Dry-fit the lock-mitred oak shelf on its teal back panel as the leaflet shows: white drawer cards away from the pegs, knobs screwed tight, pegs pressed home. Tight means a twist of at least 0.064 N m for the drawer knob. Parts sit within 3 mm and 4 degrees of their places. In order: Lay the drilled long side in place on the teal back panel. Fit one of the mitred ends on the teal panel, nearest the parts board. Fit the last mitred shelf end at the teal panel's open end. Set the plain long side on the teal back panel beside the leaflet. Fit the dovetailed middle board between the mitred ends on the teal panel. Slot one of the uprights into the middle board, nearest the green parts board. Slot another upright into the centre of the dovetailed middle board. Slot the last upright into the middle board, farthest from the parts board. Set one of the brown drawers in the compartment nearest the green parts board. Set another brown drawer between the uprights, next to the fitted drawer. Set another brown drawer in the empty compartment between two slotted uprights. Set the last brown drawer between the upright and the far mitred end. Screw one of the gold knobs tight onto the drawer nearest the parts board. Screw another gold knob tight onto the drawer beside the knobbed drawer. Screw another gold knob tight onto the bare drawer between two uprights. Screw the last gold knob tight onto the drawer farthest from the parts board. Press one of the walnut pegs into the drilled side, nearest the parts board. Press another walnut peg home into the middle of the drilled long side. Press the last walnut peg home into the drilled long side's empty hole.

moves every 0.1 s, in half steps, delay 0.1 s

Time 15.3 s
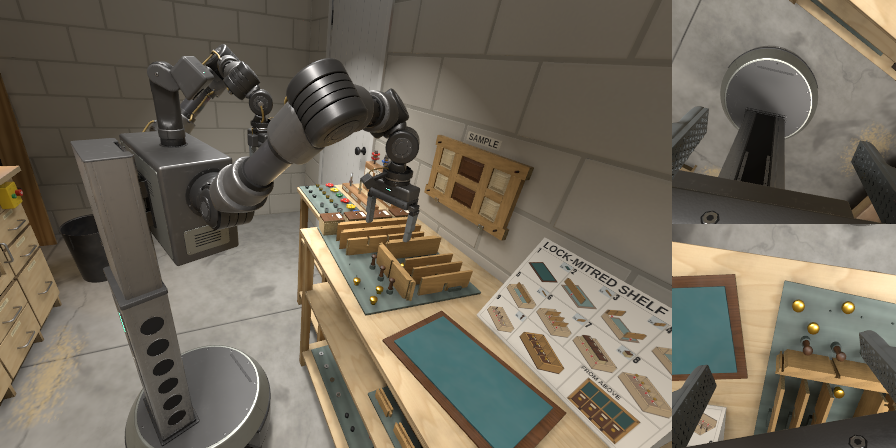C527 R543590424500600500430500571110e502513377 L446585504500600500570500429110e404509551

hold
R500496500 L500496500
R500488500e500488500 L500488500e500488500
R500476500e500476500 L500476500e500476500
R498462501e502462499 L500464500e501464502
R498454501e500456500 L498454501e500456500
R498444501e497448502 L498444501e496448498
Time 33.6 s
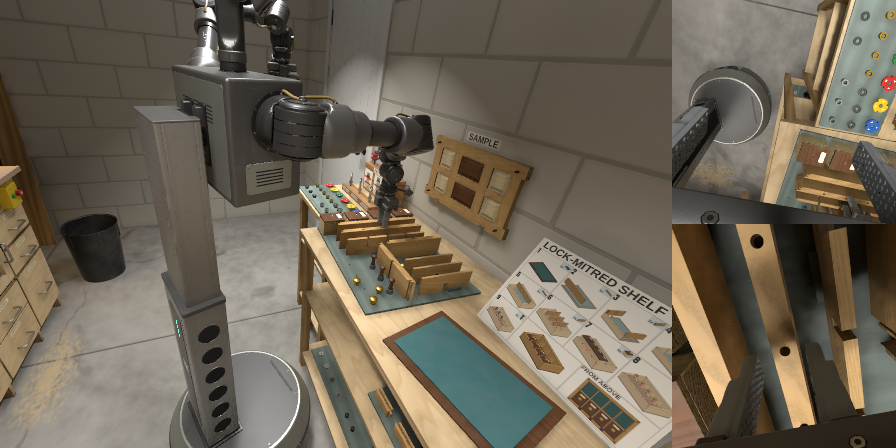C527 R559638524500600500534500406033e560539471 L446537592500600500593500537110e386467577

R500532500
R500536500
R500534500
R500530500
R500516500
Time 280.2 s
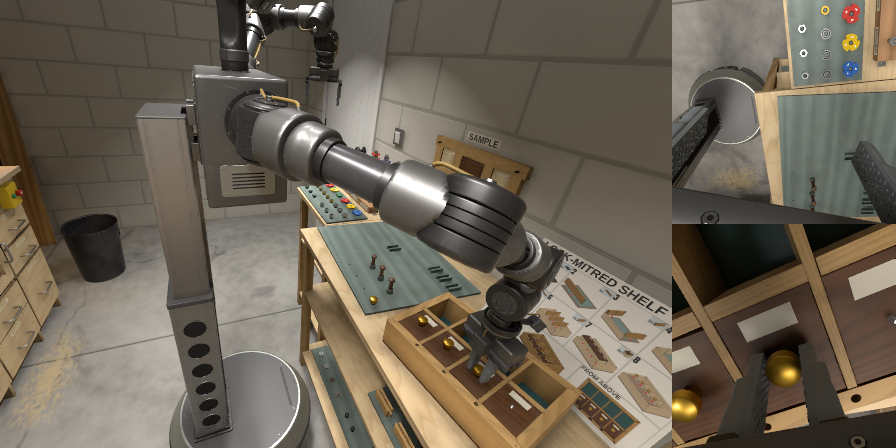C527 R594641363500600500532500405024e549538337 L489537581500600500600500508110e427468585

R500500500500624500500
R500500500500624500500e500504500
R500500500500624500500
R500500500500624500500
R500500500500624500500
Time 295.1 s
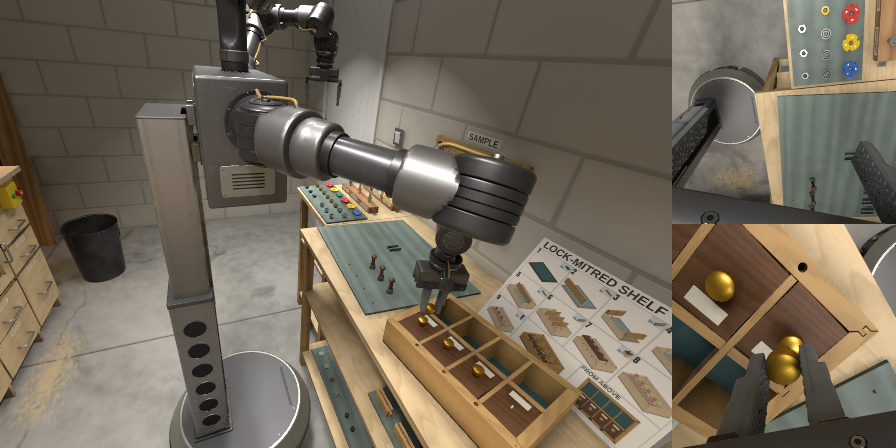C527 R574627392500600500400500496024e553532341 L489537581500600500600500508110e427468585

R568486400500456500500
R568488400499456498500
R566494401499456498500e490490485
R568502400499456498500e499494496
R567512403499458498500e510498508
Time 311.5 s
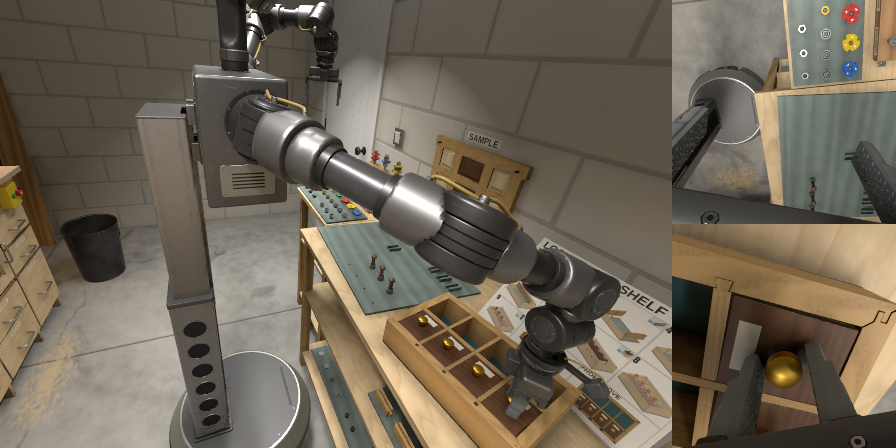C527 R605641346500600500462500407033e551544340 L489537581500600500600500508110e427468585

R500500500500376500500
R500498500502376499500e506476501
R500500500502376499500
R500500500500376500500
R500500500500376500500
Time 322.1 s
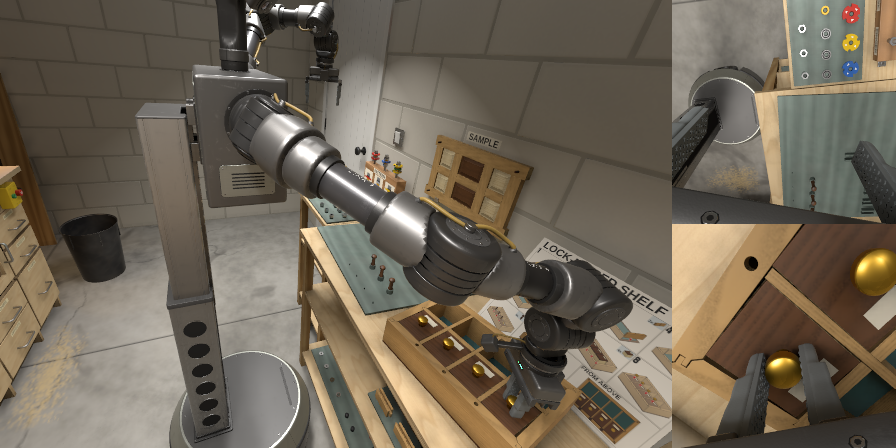C527 R605641346500600500518500598024e548553340 L489537581500600500600500508110e427467586

R500500500500564500500
hold
hold
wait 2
R502500499
R503500498
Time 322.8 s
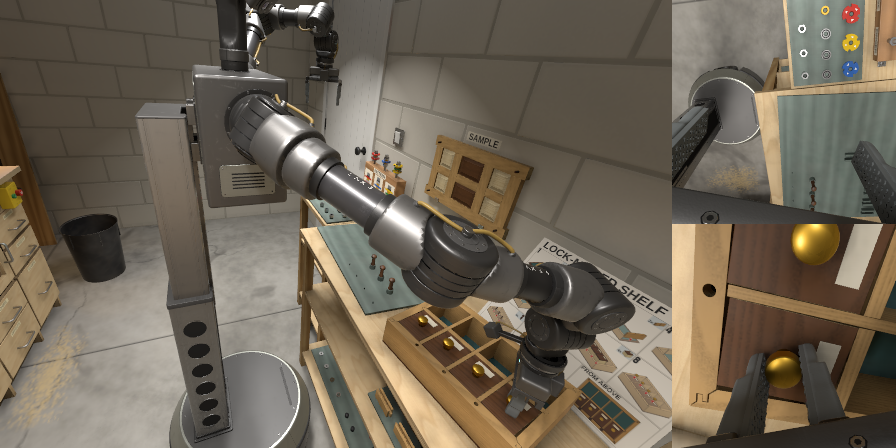C527 R605641346500600500553500585024e548555340 L489537581500600500600500508110e427467586

R505500497
hold
hold
hold
R503500501499500498511
hold
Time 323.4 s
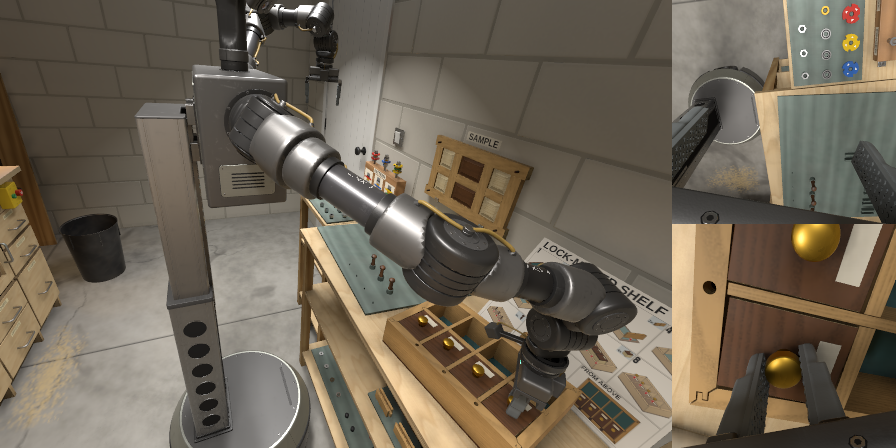C527 R605641346500600500552500585024e549555341 L488537581500600500600500508110e427467586

hold
hold
R499488498
R497468499e498476487
R496448508500498500500e497464481
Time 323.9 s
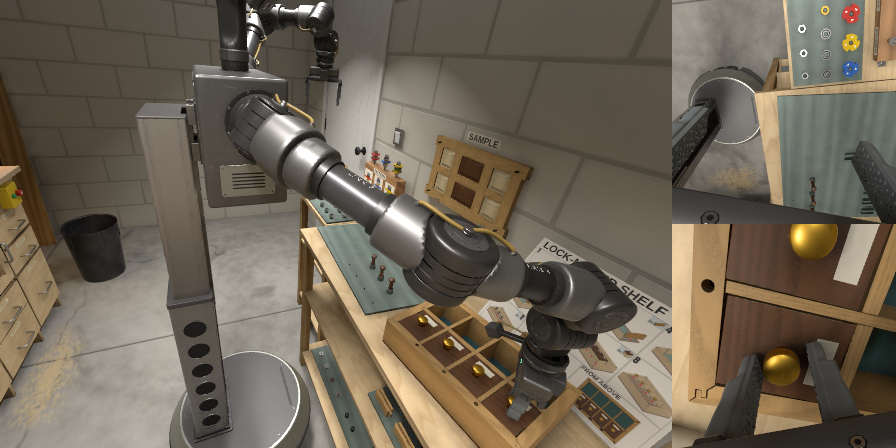C527 R605640346500600500552500585035e548554341 L489537581500600500600500508110e427467586

R490442521500494500500e491456475
R481450544500486500500e496460479
R470466568500478500500e496464483
R463484592501470502500e501468494
R456496604501466502500e507472503
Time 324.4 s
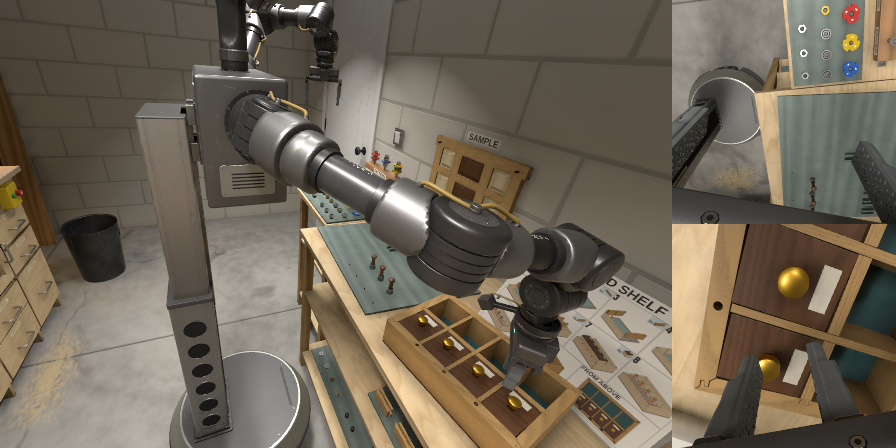C527 R601629356501600500543500590035e547545335 L489537581500600500600500508110e427467585

R453502613501464502500e515484516
R452504616500464500500e522488526
R452506616500462500500e530490538
R454506615501462502500e533498546
R452506616501462502500e535496553
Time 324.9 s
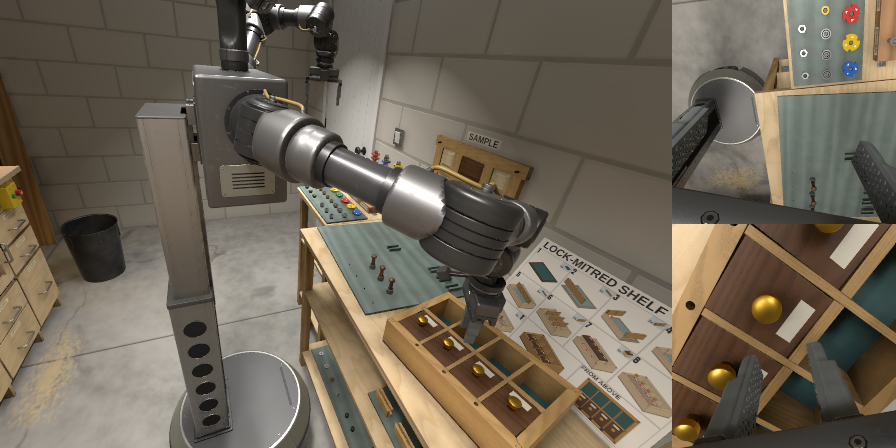C527 R589630383501600499513501599035e551541340 L489537581500600500600500508110e427467586

R452506616501464502500e536502562
R452506616500462500500e540494572
R452506616500462500500e540492579
R452506616500462500500e540496589
R452504616501464502500e535504597
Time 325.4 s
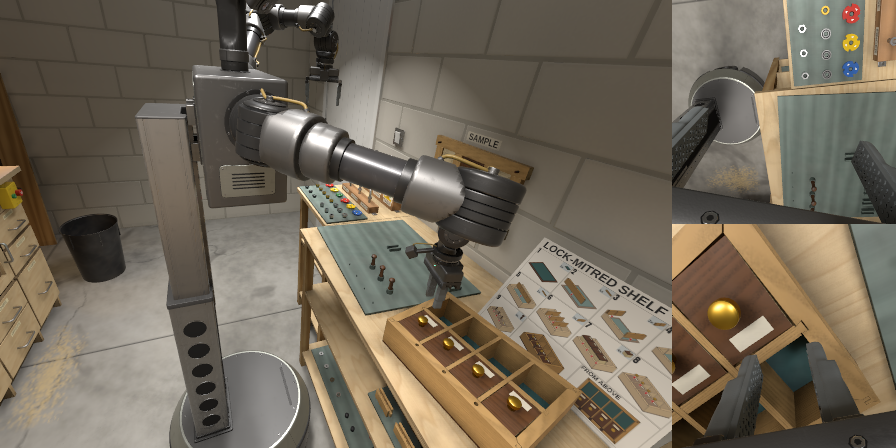C527 R578631411501600500481501598035e561540356 L489537581500600500600500508110e427468586

R452506616501462502500e532498603
R452506616500462500500e528494611
R452506616500462500500e521500615
R452506616500462500500e514504615
R452506616500462500500
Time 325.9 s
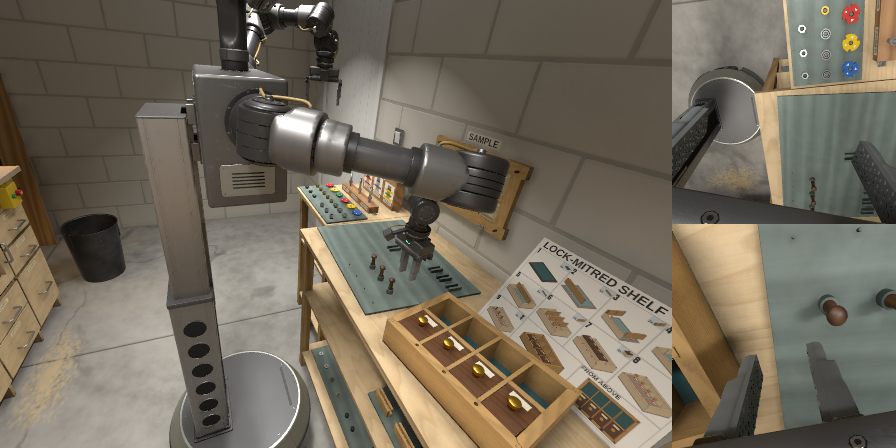C527 R566633439500600500452501587035e568539382 L489537581500600500600500508110e427467586

R452506616500462500500
R454506615501464502500
R455508609500466500500
R458510600502468499500
R462516588502470499500e477508592
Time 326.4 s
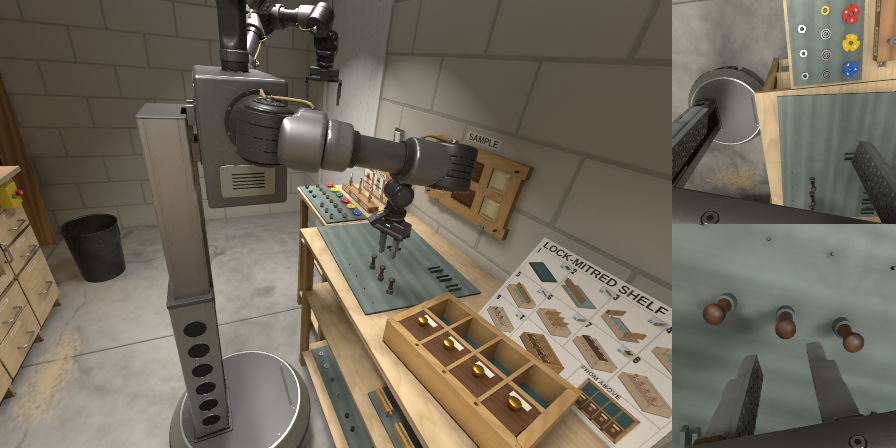C527 R554635467500600499427501569035e567542411 L489537581500600500600500508110e427468585

R470524570500476500500
R480530547500484500500
R489528527
R497516509502496499500
hold
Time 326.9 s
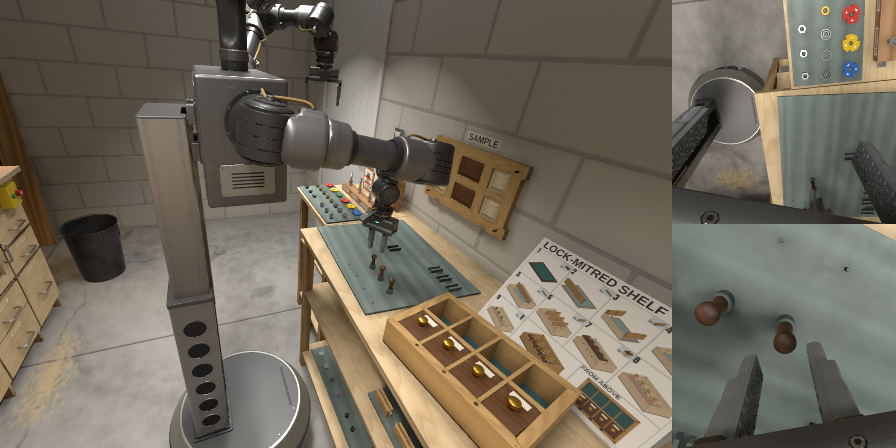C527 R549640480500600500418501557035e562546427 L489537582500600500600500508110e427468585

hold
hold
R498512501
R498524501
R500536500
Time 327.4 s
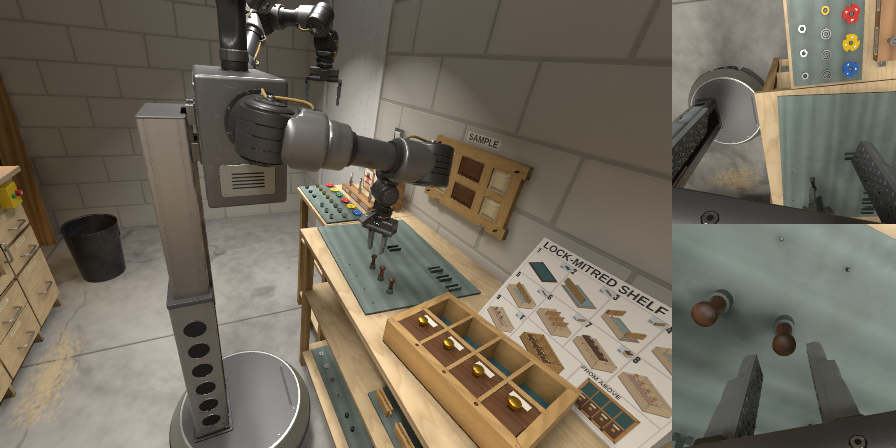C527 R548642480501600500417501556035e562547427 L489537581500600500600500508110e427467586

R502538499501500502500
R501540497
R500534500
R500520500
hold
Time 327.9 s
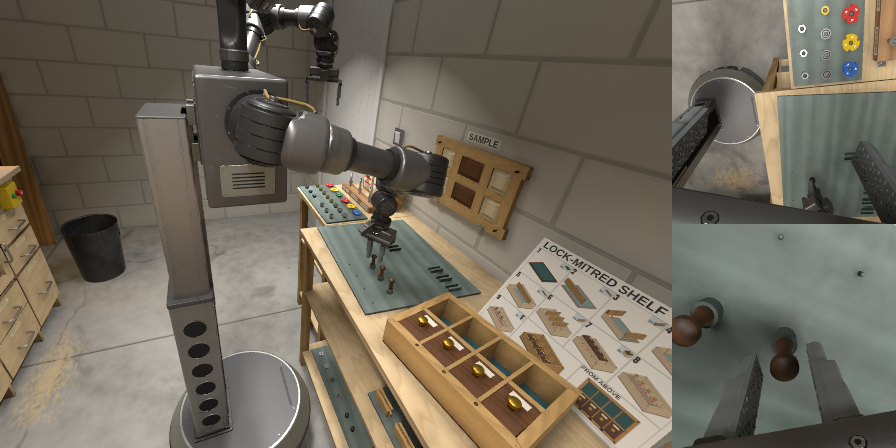C527 R548651480500600500417500556035e560553428 L489537581500600500600500508110e427468586

R500500500
hold
hold
R500500500500500500465
hold
hold
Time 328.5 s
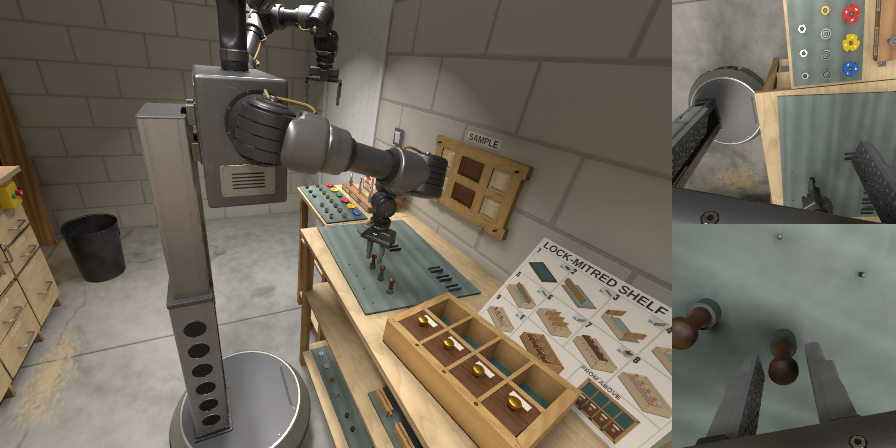C527 R548651480500600500417500556025e560554428 L489537581500600500600500508110e427468586

hold
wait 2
R501488497
R502470496
R506444487e516458487
R508422473e523440473
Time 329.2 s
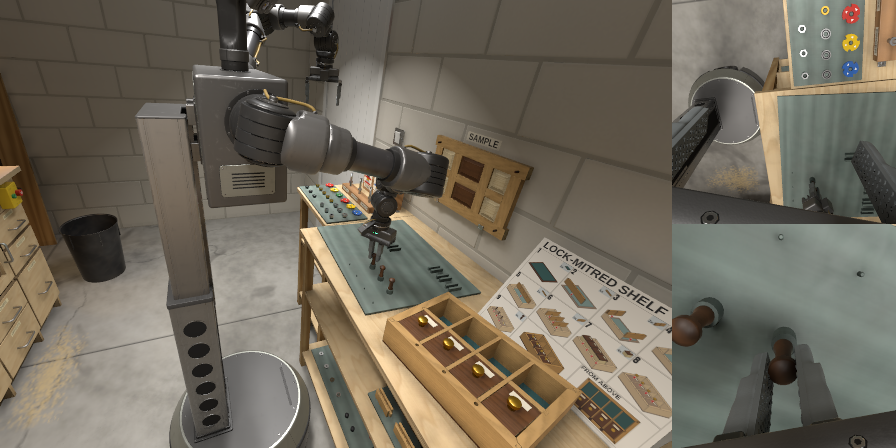C527 R549649480500600500417500556018e560552427 L489537582500600500600500508110e427468586

R513410451e529432450
R518416426e531420431
R522432406e529424416
R523446394498502501500
R521460387
